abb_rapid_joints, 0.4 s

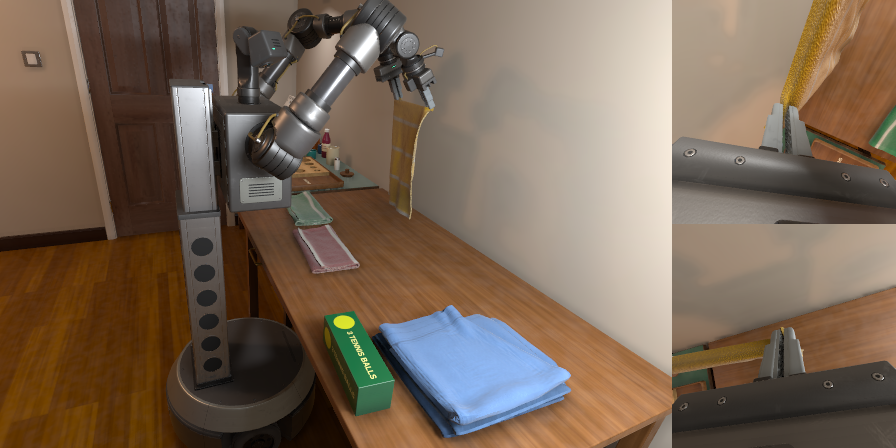R joints 145 10 -115 86 -69 20 -10, 607 -99 1209, 59 1 -81, -4 -100 -4, 3. L joints 145 4 -122 72 -71 37 -113, 611 110 1211, 42 -1 -91, -91 -3 -42, 6. Torso joints 622. Base. Camera -163 -1191 1353, 36 84 -41, 93 -37 6
T_ROB_R: MoveAbsJ [145.2,9.6,-114.7,86.4,-69.2,20.4,-10.2], vmax, fine, tool0;
T_ROB_R: g_MoveTo 2.9;
T_ROB_L: MoveAbsJ [145.0,4.5,-121.8,72.3,-70.9,37.4,-112.6], vmax, fine, tool0;
T_ROB_L: g_MoveTo 5.6;
Set_torso [622.2];
Set_base [0.0,0.0,0.0];

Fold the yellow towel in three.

T_ROB_R: MoveAbsJ [145.1,9.4,-114.7,86.2,-69.3,20.4,-10.3], vmax, fine, tool0;
T_ROB_R: g_MoveTo 1.0;
T_ROB_L: MoveAbsJ [145.0,4.6,-121.7,72.5,-70.9,37.3,-112.5], vmax, fine, tool0;
T_ROB_L: g_MoveTo 6.8;
